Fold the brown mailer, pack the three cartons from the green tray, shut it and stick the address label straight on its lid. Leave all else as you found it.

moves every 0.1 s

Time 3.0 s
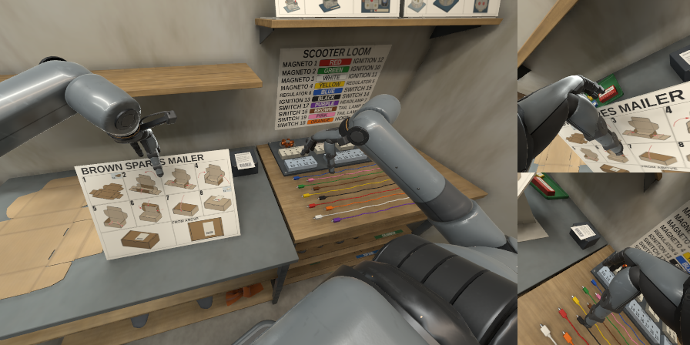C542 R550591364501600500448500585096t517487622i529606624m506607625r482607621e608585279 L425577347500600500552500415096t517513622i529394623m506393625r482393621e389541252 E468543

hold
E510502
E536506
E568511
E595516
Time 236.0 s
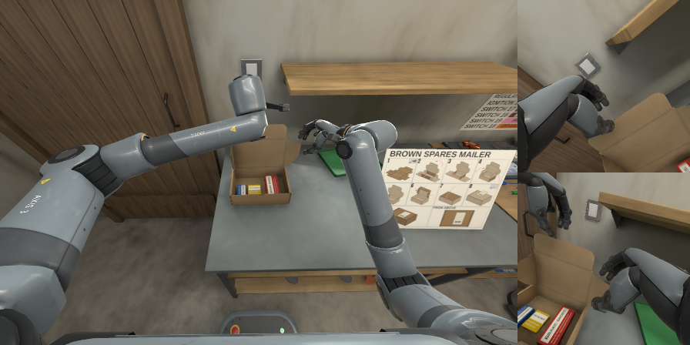C546 R542594373452585523494471596046t516515623i526578625m506578625r487541567e579615267 L496574388499593538501538407030t517476623i526430625m506430625r487460566e417561307 E499547

R529528550490490511500
R521527554489490511500
R512525551490491510500
R505522546490492509500
R499519537490493508500
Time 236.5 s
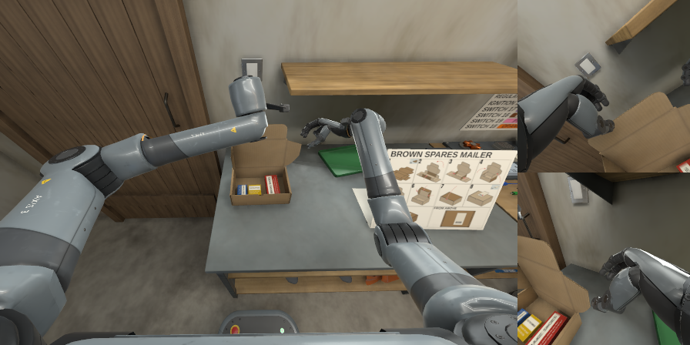C547 R550607398434575497481488597046t516515623i526578625m506578625r487541567e580599287 L496575388499593538501538407030t517476623i526430625m506430625r487460566e417561306 E499547

R494517526489493508500 L500500500
R489517518489493507500
R490511511492495505500
hold
R499501500
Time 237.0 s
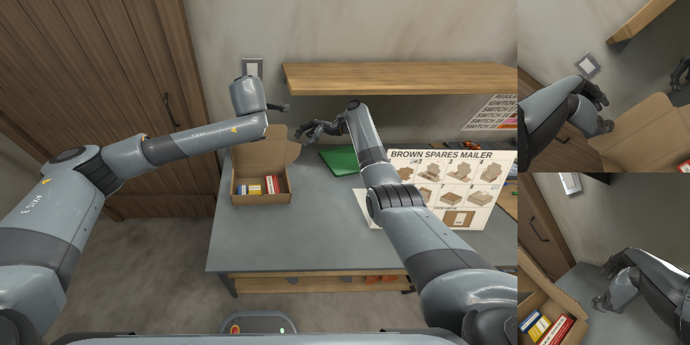C547 R547613404428567481473498596046t516515623i526578625m506578625r487541567e574582302 L496575388500593537501537407030t517476623i526430625m506430625r487460566e418561306 E499547

L501499498
R500500500500500500500 L500499499
hold
hold
L499500501
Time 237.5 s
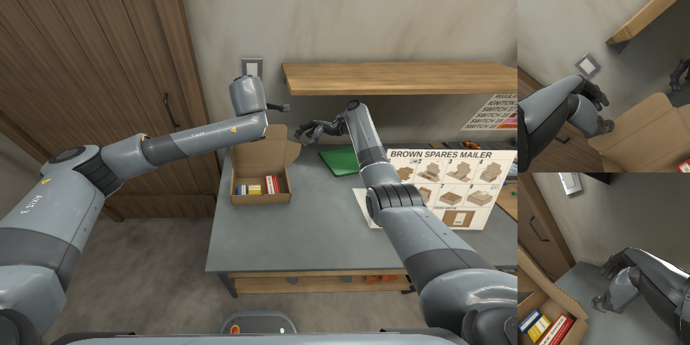C547 R547613404428567481473498596046t516515623i526578625m506578625r487541567e573582302 L496575388500593537501537407030t517476623i526430625m506430625r487460566e417561306 E499547

hold
L500500500
hold
hold
L502500503497499500500
L503502506495498500500t500499500i500501500m500501500
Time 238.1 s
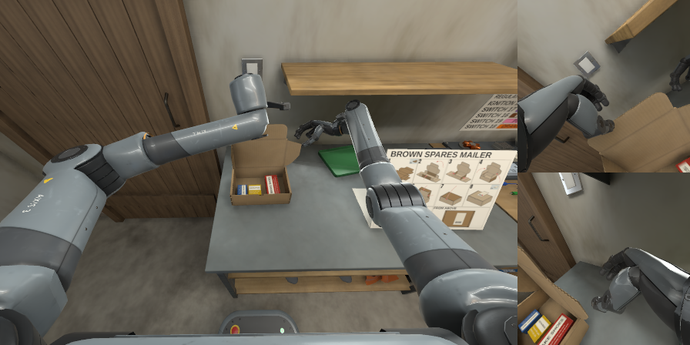C547 R547613404428567481473498596046t516515623i526578625m506578625r487541567e574582302 L497575389499594535502535406030t517476623i526430625m506430625r487460566e418561307 E499547

L503509504
L501517501t500498500i500503500m500503500
L500520499t500497500m500502500
L499518499t500490498i500505499m500505499r500500498e499505499
L500513499t500496500i500504500m500504500r500500501
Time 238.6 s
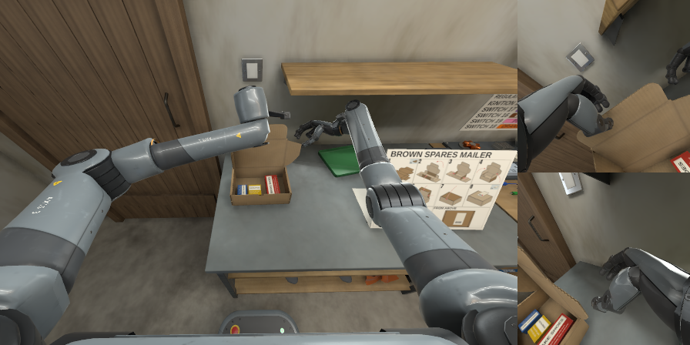C547 R547613404428567481473498596046t516515623i526578625m506578625r487541567e574582302 L497584389499594533502533406018t517469623i525435624m506435624r487460566e420563307 E499547

L500509500t500494499i500504499m500504499r500500499
L500505500t501485496i499509498m500508497r500499498
Lt500501500i500501500m500501500r500500501
Lt500496499i500503500m500503500r500500499
Lt501492497i500505498m500505498r500500497
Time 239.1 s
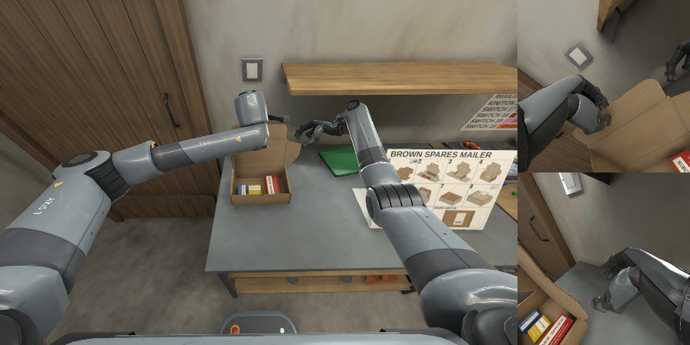C547 R547613404428567481473498596046t516515623i526578625m506578625r487541567e573582302 L497585389499594533502533406005t517463621i525441624m506441623r487460565e419564307 E499547

Lt502485495i499508497m500508497r500500497
Lt499509503i500496502m500498502r500500503
Lt500504501i500498501m500499501r500500503
Lt500496499i500502499m500502499r500500499
Lt500503502i500499501m500498501r500500501
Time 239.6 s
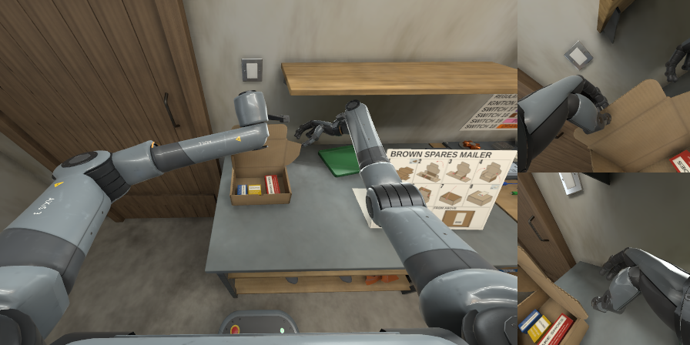C547 R547613404428567481473498596046t516515623i526578625m506578625r487541567e573582302 L497585389499594533502533406002t517461621i524442623m506443623r487460564e419564307 E499547

Lt499505502i500497501
Lt501496499i500502500m500502500r500500501
Lt502481493i499510497m500510496r500500497
Lt500500501i500501500m500501500r500500501
Lt500501500i500499500m500501500r500500501
Lt501493497i500503498m500504498r500500499
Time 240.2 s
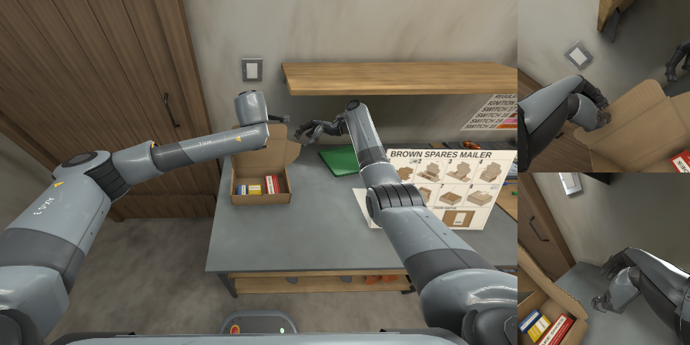C547 R547613404428567481473498596046t516515623i526578625m506578625r487541567e573582302 L497585389499594533502533406002t517461622i524443624m506443624r487460566e419564307 E499547

Lt502481492i499509497m500509496r500500497
Lt504471485i499514494m500514492r500500497
Li499514494r500500497
Lt505472485i499515493m500515492r500500497
Lr500500497
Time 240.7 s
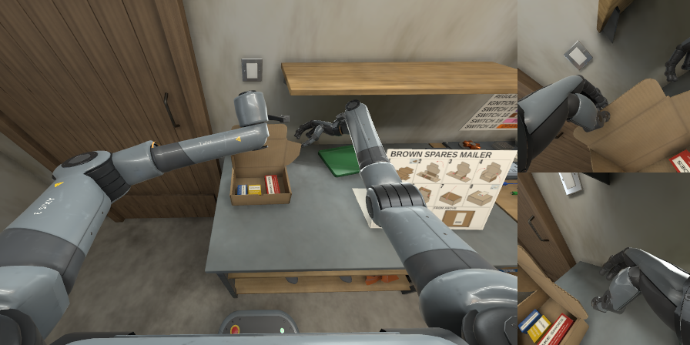C547 R547613404428567481473498596046t516515623i526578625m506578625r487541567e573582302 L497585389499594533502533406000t517458621i524444623m506444623r487460561e419564306 E499547

Lr500500497
hold
Lr500499498
hold
hold
Lr500499499
L501499499
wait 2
L500499499
hold
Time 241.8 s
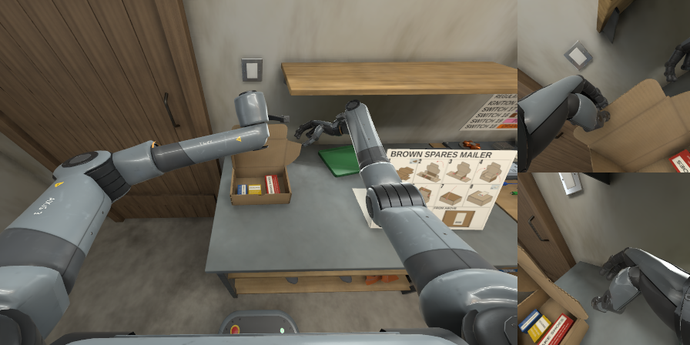C547 R547613404428567481473498596046t516515623i526578625m506578625r487541567e573582302 L497585389499594533502533406000t517458621i524444623m506444623r487458557e419564306 E499547

R499500499 L500499499
R495501497 L501500499
R490503496500499499500 L501501499
R489503496 L501502498
R489502496 L500504498
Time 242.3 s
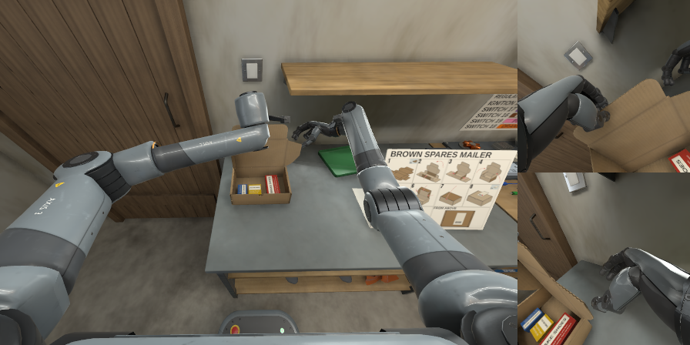C547 R544614403429568481473498596046t516515623i526578625m506578625r487541567e573585301 L497586389499594533502533406000t517457621i524444623m506444623r487458557e419564307 E499547

R491503496500499500500 L500507498501499500500
R493503496 L500510499
R496502490 L500510500
R499503483499500502500 Lt505474486m500516491r500499500
R499503480499500504500t501500500 L500510501
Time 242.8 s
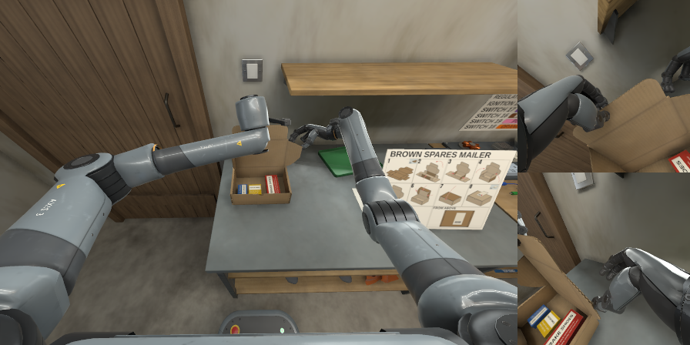C546 R540615398429567480472498596045t516516623i526578625m506578625r487541567e574592297 L498586389499594535503535407000t517457621i524444623m506444623r486458557e419565307 E499547

R497502480498500505500
R493502482498501506500
R491502484498503506500t501495501 L501510501
R488502486498505505500
R486502489499507505500t501494501
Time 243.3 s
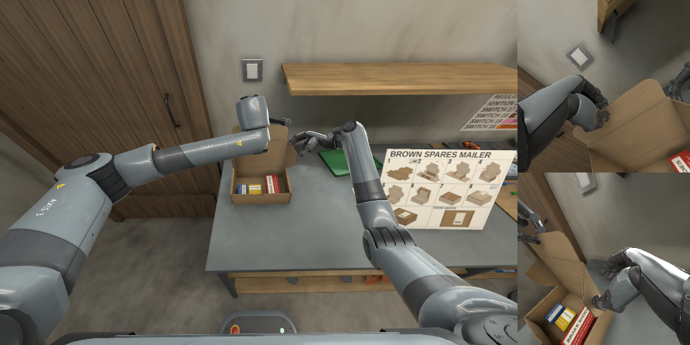C546 R536615389422560482477498597044t516518623i526578625m506578625r487541567e574604286 L498586389499594535503535407000t517457621i524444623m506444623r486457557e419565307 E499547

R485502493499508503500t501495501
R486501497499508501500t501500500i500498500m500497500
R485501499500508501500t501505500m500498500r500500499 L500510502
R486501501500508501500t501513498i500495499m500495499r500500497
R488501502500507500500t502523495i499490498m500491497
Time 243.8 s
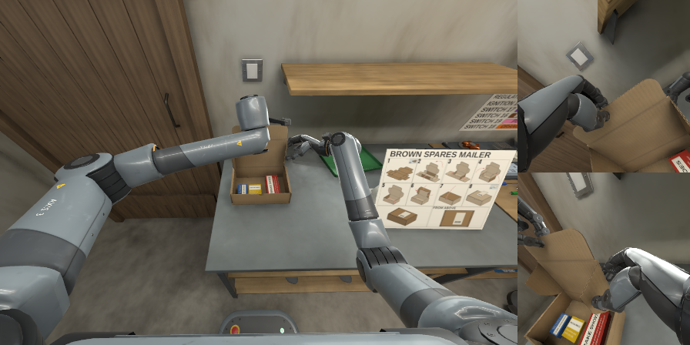C546 R529615386418557494491498600040t516519624i526575624m506575624r487541566e570612279 L498586389499594535503535407000t517457621i524444623m506444623r486457557e419565307 E499547

R490501503500506500500t502525494i499488498m500489497r500500497
R491501504500504500500t503527491i499486497m500488496r500500497
R490501504i499487497m500489496r500500497
R489500504t502511496i499490498m500492498r500500497
R489500504t502513496i499487497m500488498r500500497 Lt506474487i499516493
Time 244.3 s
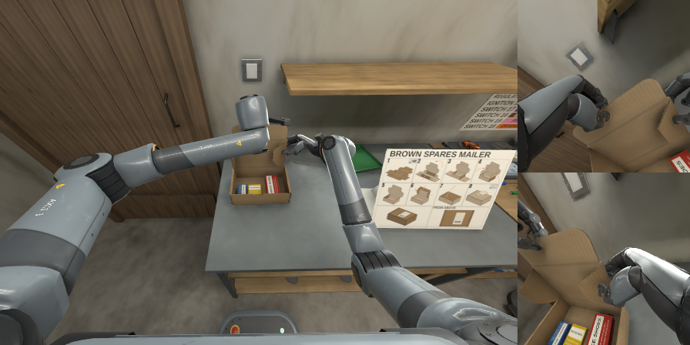C546 R525615388418558500498498600004t517543618i525564622m506564620r487541561e567613277 L497586389499594535503535407000t517457621i524444623m506444623r486457557e419565307 E499547

R490500504t502511496m500490498
R491500504t503513495i499488497m500490498r500501497
R490501503i499490497
R489501503t503517493i499488496m500490497
R489501503t504519491i499488496m500490496r500501499
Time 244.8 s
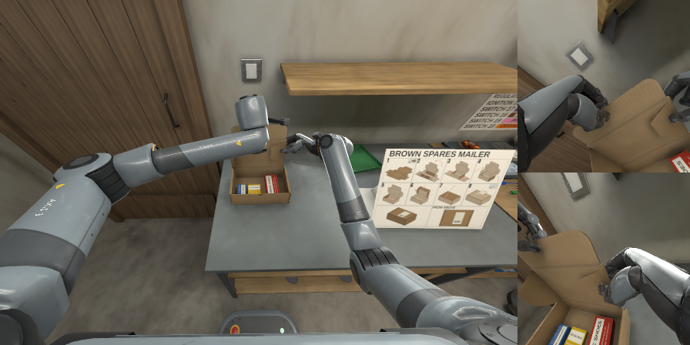C546 R524615390418558500498498600000t516543619i525559622m506559621r487542557e566612279 L497586389498594535503535407000t517457621i524444623m506444623r486457557e419565307 E499547

R489501502t504521490i499486495m500488495
hold
Rt504519492i499488496m500490497r500501500
R490501500t503513496i499491498m500493498
R491500499t502507498i500495499m500496499
R495499499499495501500t501502499i500498499m500498499 Lt505473485i499515494m500515492
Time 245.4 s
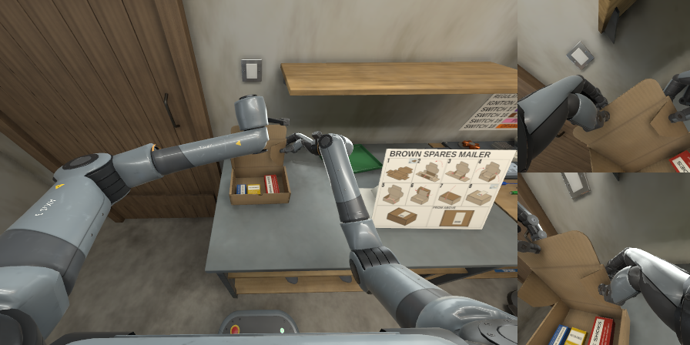C546 R524615389418558500499498600000t516542620i525559624m506559622r486543556e566612279 L496586389498593535504535407000t517457621i524444623m506444623r486457557e418565307 E499547

R500497499499491501500t500501499i500499499m500498499r500499500
R508495500500489500500t500500499i500499499m500499499
R517494500501488500500 L503510500
R527494499501487500500t501501499i500498499m500499499
R533497496500488499500t501498500i500500499m500501499 L503510501
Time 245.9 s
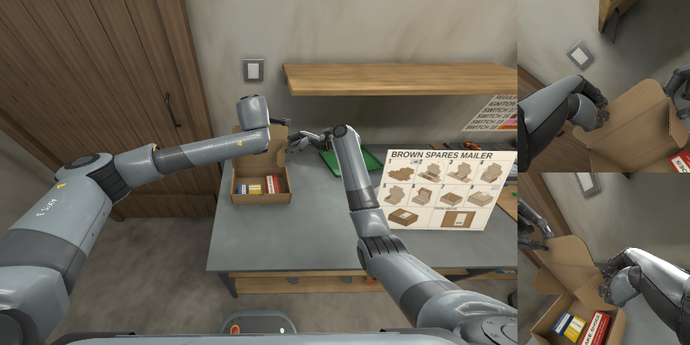C546 R531613388420557484480498598005t515541620i525564624m506561623r486542557e573606285 L498586388499594535503535406000t516456621i524443624m506443624r486457557e420565307 E499547

R533506489497497496500t501488502i501505499m500507500r500499504
R528518481494507494500t501486504i501506500m500508502r500498506
R517530472492513493500t501488503i500506501m500506502r500499507 L501510500498501500500
R505535466492514493500i500502501r500499506
R494532466493513494500t500496501 Lt505475487i499517493
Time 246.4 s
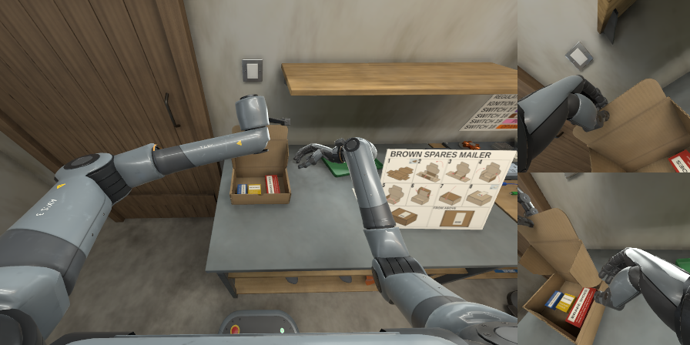C546 R542623375424564487491510599027t517526623i526571624m506569624r487540564e578614271 L498586389499594535503535406000t516456620i524443624m506443624r486457557e419565307 E499547

R487524471494513495500m500501500r500500502 L502510501499500500500
R482518482495511497500 L501510501
R480513493497507499500
R487507499498503500500
R496503501499501500500
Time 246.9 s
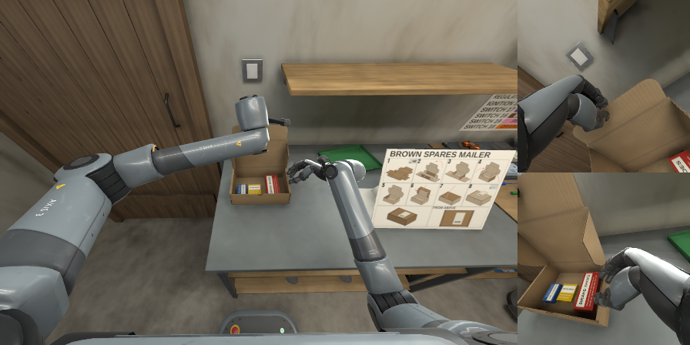C546 R533632367426567495509517598030t516523624i526570624m506570624r487540566e573620258 L498586389499593535503535407000t516456621i524444624m506443624r486457557e419566307 E499547

hold
L501510501
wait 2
R500502502
R500503503
hold
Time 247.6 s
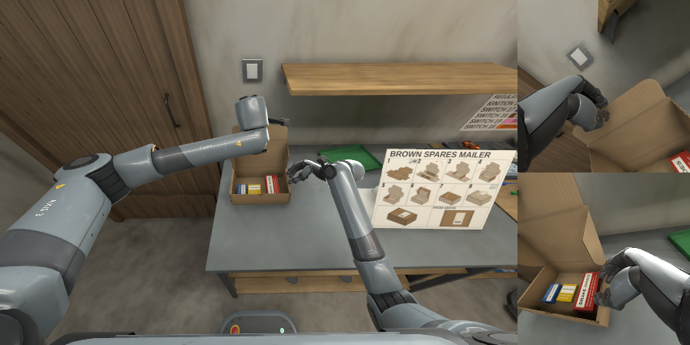C546 R533632367426567495509517598030t516523624i526570624m506570624r487540566e573620258 L497586389499593535503535407000t516456621i524444624m506443624r486457557e419566307 E499547

hold
R501502502
R500508501500501500500 Lt505478489i499515493m500515492
R499514499500502500500 Lt504481491i499514494m500514493
R499517499 Lt504482492i499513495m500513494
R500517500 L501509500499500500500t504483493i499512495m500512494
